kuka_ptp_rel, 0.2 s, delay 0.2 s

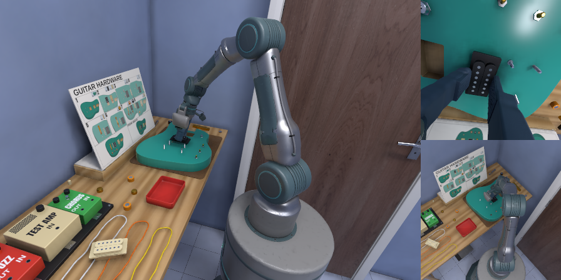R joints 34 21 110 19 44 -51, 494 -243 75, 21 12 -97, -9 99 11, 35. Torso joints 98. Base. Camera 85 601 575, 26 -84 -47, -94 -34 9

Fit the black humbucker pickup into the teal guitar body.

PTP_REL {A1 0.02, A2 0.45, A3 0.26, A4 0.26, A5 -0.67, A6 -0.37}
GRIP(0.3)
